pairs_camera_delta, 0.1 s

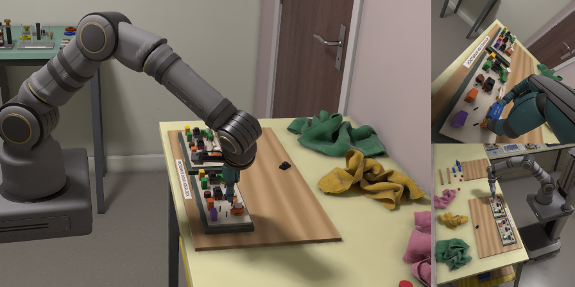R 32 104 1182, -4 90 43, 9 -42 90, 13, tips 12 22 104, 13 57 105, 6 38 53. Base. Camera 676, 4 -90 -43

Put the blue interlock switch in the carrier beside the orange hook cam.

position x=-11 y=+9 z=+1 rotation rx=+0.5 ry=-10.4 rz=-4.9 grip=-13 thumb thumb_x=+1 thumb_y=+10 thumb_z=-3 index index_x=+1 index_y=-11 index_z=-3 middle middle_x=+0 middle_y=+0 middle_z=+0 | base forward=+0 left=+0 turn_left=+0.0
